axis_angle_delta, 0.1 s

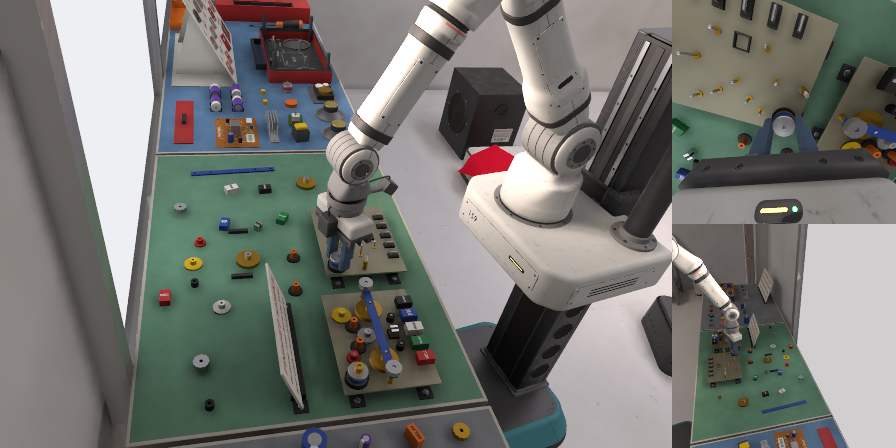R 507 4 50, -1 0 -100, -21 98 0, 30. Base. Camera 852 659 730, -35 -69 -63, -92 37 10

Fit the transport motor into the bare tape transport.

position: 0.0 0.0 -0.9; gripper: 0.0
base: 0.0 0.0 0.0
